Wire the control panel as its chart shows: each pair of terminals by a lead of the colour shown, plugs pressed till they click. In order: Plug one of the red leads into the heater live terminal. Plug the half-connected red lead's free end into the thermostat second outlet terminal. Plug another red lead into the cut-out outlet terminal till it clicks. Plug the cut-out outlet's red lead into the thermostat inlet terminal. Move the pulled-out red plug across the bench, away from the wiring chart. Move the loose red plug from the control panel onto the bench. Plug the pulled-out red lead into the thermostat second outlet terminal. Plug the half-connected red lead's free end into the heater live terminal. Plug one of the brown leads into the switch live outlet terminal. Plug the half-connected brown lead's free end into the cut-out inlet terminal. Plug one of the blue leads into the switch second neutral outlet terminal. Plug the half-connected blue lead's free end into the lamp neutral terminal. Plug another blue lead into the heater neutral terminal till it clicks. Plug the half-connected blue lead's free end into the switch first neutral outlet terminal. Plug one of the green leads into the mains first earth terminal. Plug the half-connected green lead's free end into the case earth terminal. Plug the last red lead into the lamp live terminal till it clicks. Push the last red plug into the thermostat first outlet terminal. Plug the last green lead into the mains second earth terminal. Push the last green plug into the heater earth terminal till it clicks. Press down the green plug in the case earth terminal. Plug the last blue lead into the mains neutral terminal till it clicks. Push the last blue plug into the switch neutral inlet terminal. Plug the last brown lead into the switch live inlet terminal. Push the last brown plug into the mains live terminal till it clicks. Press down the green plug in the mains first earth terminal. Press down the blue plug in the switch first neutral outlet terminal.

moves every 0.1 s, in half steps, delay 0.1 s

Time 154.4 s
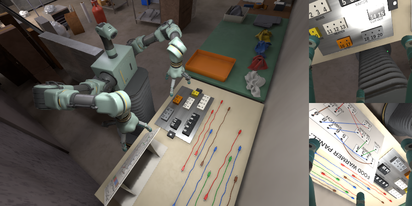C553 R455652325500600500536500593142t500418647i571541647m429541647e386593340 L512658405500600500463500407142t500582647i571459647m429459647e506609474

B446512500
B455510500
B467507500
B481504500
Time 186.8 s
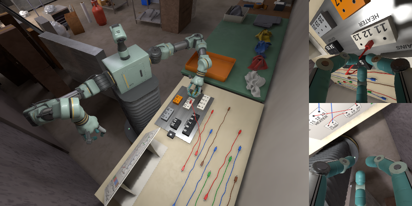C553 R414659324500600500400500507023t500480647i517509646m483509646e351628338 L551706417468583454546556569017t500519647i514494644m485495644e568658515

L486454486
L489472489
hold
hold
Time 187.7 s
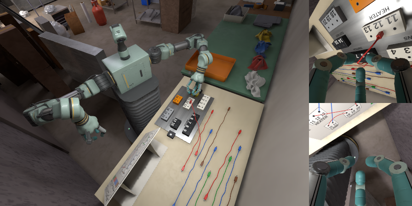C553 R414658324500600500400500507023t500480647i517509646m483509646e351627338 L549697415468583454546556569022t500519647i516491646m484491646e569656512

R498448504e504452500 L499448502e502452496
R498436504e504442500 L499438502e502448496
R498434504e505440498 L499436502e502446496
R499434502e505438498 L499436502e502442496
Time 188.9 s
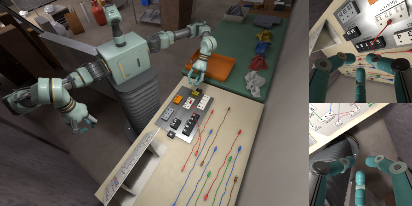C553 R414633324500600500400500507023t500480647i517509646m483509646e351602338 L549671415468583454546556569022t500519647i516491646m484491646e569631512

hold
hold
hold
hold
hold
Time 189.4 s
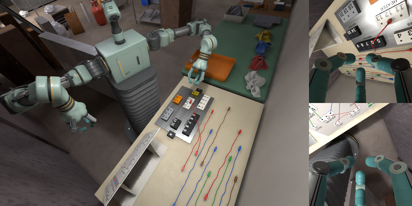C553 R414632324500600500400500507023t500480647i517509646m483509646e351601338 L549671415468583454546556569022t500519647i516491646m484491646e569629512

B499501495
B496505482
B492510465
B488514449
R499494510 B485517438
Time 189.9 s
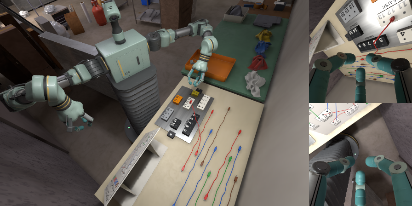C553 R408633326500600501401500512023t500480647i517509646m483509646e346601345 L548671411465583456549556567022t500519647i516491646m484491646e572629508

B484519431
B484519429
B485518433
B487515443
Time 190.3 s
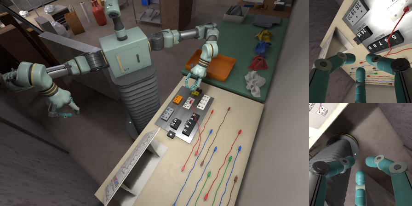C553 R388632344500600500405500530023t500480647i517509646m483509646e330601373 L541670401458583463561556556022t500519647i516491646m484491646e583629491

B490512458
B494507475
hold
hold
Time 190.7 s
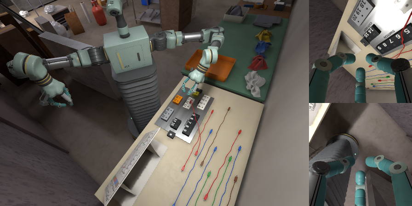C553 R377632357500600500409500542023t500480647i517509646m483509646e323601393 L536671394453583469567556548022t500519647i516491646m484491646e589629477

hold
hold
hold
hold
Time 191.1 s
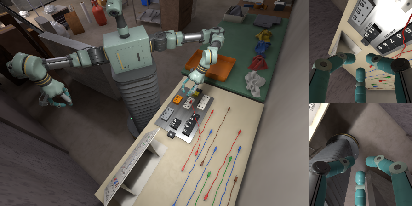C553 R376632357500600500409500543023t500480647i517509646m483509646e322601393 L535671393453583469568556548022t500519647i516491646m484491646e589629477

hold
hold
hold
hold
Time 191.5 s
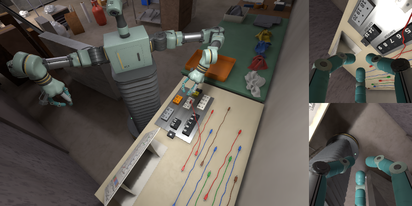C553 R376632357500600500409500543023t500480647i517509646m483509646e322601393 L535671394453583469567556548022t500519647i516491646m484491646e589629478

L498498502
hold
hold
L502504488502510494500
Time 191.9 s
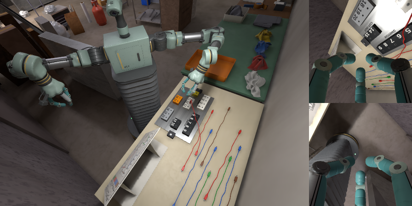C553 R376632357500600500409500542023t500480647i517509646m483509646e322601393 L535671394453583469568556548022t500519647i516491646m484491646e589629478

L507510472506522490500t500496498i496502498m504502498
L509516458508534484500t500499500i501500500m500499500
L509518452511540480500t500496499i496503498m505503498
L509518452511542476500t500493497i491505496m509505496
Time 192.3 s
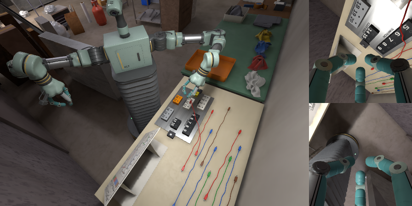C553 R376632357500600500409500543023t500480647i517509646m483509646e322601393 L536673390455586477575551541019t500518646i515492645m485491646e589630471

L507518452509544474500t500490495i487507493m513508493
L507518454509544474500t500503501i503498502m496498502
L507518454507546474500
L509518454505546474500t500507504
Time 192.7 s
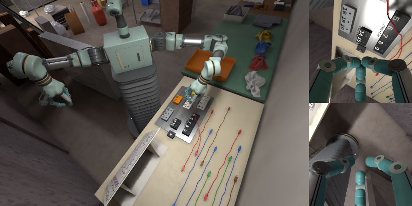C553 R376632357500600500409500542023t500480647i517509646m483509646e322601393 L538676382463592491589538524007t500513644i509495643m491495643e587630455

L509518454503546474500
L509518452501544474500
L509520454499544474500
L509520454499544474500
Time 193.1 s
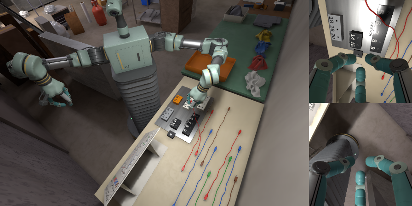C553 R376632357500600500409500543023t500480647i517509646m483509646e322601393 L540680375475597501597525501019t500518647i515492646m485492646e583627441

L509520456497544474500
L509518456495546474500
L509520456493546474500
L509518454491546474500
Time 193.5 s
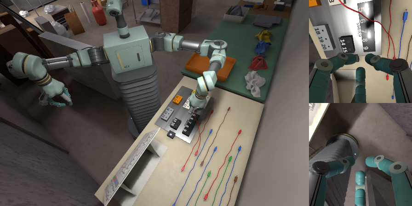C553 R376632357500600500409500543023t500480647i517509646m483509646e322601393 L542683368489599504597512477019t500518647i515492646m485491646e578625431

L509520454489544476500
L509520456489544476500
L509520458487544478500
L511520458487546478500
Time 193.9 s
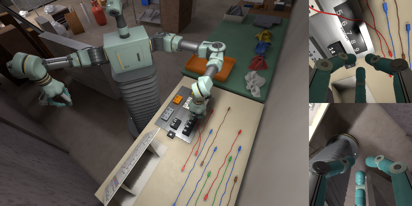C553 R376632357500600500409500543023t500480647i517509646m483509646e322601393 L544687359504600498587495451019t500518647i515492646m485491646e573623423

L511520458485546480500
L511520456483546480500
L511520458480544481500
L511520458480544481500
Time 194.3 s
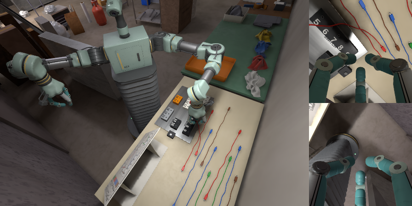C553 R376632357500600500409500543023t500480647i517509646m483509646e322601393 L546691352514598488571481432019t500518647i515492646m485491646e572624421

L511522458480544483500
L511522460478546483500
L511524460478546485500
L513526462476546487500e508522510
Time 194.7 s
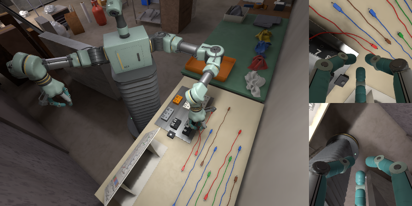C553 R376632357500600500409500543023t500480647i517509646m483509646e322601393 L548695344518595473550468420019t500518647i515492646m485491646e572627421

L513528462476546489500
L513530464474544491500
L511530464474544491500
L511534466474544493500
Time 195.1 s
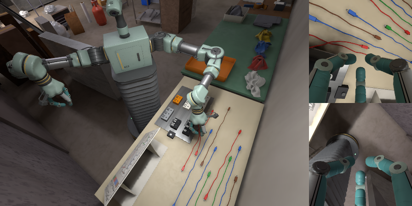C553 R376632357500600500409500543023t500480647i517509646m483509646e322601393 L550699337514589457528455415019t500518647i515492646m485491646e574631424

L511536468474546495500
L511540472472546497500
L513542476472546497500
L510544482472544499500
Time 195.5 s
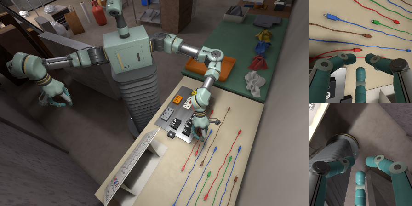C553 R376632357500600500409500543023t500480647i517509646m483509646e322601393 L551706332504582443505443418019t500518647i515492646m485491646e576638428

L508548486474546501500
L506550492474546503500
L506550496474544505500
L504546500476540505500
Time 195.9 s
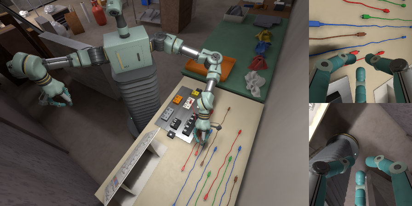C553 R376632357500600500409500543023t500480647i517509646m483509646e322601393 L551714329487574434486432427019t500518647i515492646m485491646e577645432

L506540502478534505500e496544512
L504536502480530503500e492554512
L504534500482530506500e484576516
L502534502482530506500e476590515
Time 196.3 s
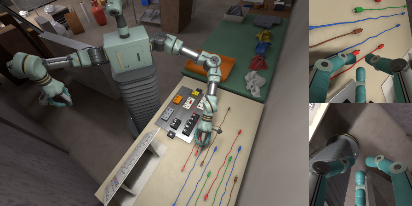C553 R376632357500600500409500542023t500480647i517509646m483509646e322601393 L552720329473566430476425438019t500518647i515492646m485491646e576653435

L502536502484530508500e466600513
L500536504484526508500e464588505
L500536504488522506500
L500524504490514504500
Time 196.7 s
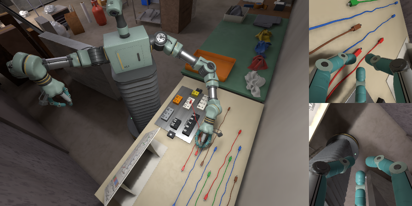C553 R376632357500600500409500542023t500480647i517509646m483509646e322601393 L552726329460559430471419448019t500518647i515492646m485491646e572666437

hold
hold
L498498502
hold
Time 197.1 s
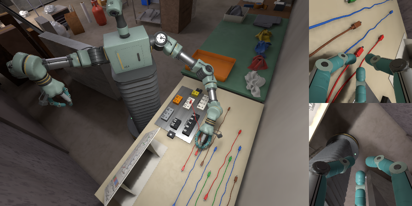C553 R376632357500600500409500543023t500480647i517509646m483509646e322601393 L552728329457557430470418452019t500518647i515492646m485491646e570669437

hold
L490504490502500500500
L483512476502500498500
L473522459504500498500
L469530455
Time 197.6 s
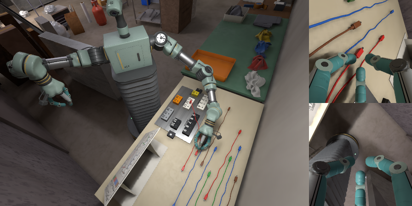C553 R376632357500600500409500543023t500480647i517509646m483509646e322601393 L550730326457558430470418451019t500518647i515492646m485491646e568670433

L475532465504498498500
L484532482
hold
L498512502
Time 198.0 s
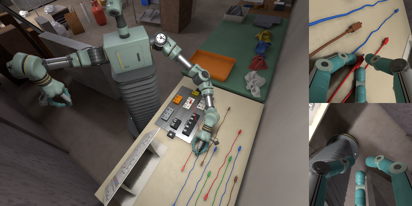C553 R376632357500600500409500542023t500480647i517509646m483509646e322601393 L547734321458559431470419449018t500518647i514493646m484492646e563672427

hold
Li502496502m500497501
Lm500496501
Li502495502m500495501
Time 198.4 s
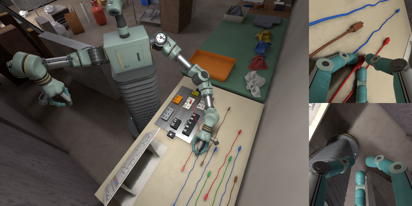C553 R376632357500600500409500542023t500480647i517509646m483509646e322601393 L547735321459559431470420449017t500518647i515494646m484494646e562673427

Lt500498500i484506492m501497501
Lm515506493
Lt500498500i485506492m516506492
Li484506489m516504492
Li482503489
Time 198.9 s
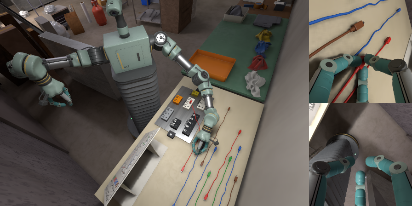C553 R376632357500600500409500543023t500480647i517509646m483509646e322601393 L547735321458560431470420449010t500516647i509499643m486498645e562673426

hold
Li483501490m515500493
Lt500499499
hold
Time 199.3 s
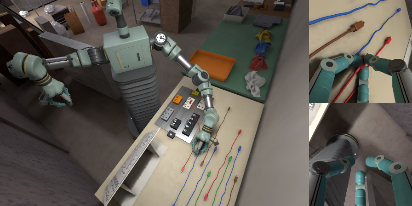C553 R376632357500600500409500543023t500480647i517509646m483509646e322601393 L547736321458560431470420449010t500516647i508500642m486499644e562673426

hold
Li484505489m518503490
Lt500500501
hold
Lt500499501i483502490
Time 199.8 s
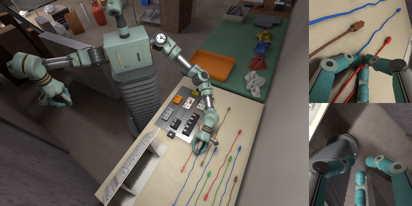C553 R376632357500600500409500543023t500480647i517509646m483509646e322601393 L547736321458560431470420449010t500516647i509502641m486500644e562673426

Lt500498500m517502492
Lt500498499
hold
hold
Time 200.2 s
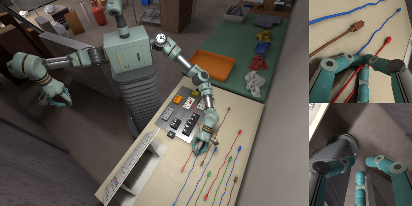C553 R376632357500600500409500543023t500480647i517509646m483509646e322601393 L547736321458560431470420449009t500515647i509502641m486500644e562673426

hold
L500480502500502498500
L498458502504504496500
L498426500512506490500
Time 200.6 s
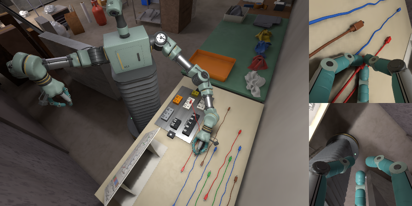C553 R376632357500600500409500543023t500480647i517509646m483509646e322601393 L547734321458560432469420449009t500515647i509502641m486500644e563672427

L498400500520510487500
L500380500529514481500
L498368502537516475500
L492366514539518471500
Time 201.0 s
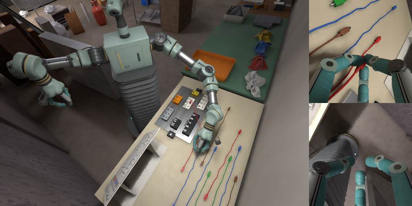C553 R376632357500600500409500543023t500480647i517509646m483509646e322601393 L546721321459570441460428443009t500515647i509502641m486500644e567661424

L485372524539518471500
L487408526529512479500
L491446520
hold
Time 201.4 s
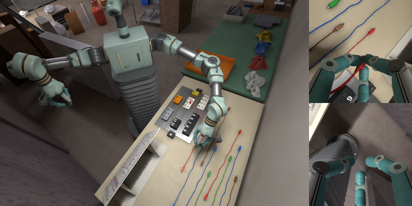C553 R376632357500600500409500543023t500480647i517509646m483509646e322601393 L545703324466584458446446435009t500515647i509502641m486500644e569640419

L498492506502502498500
L500496502
hold
hold
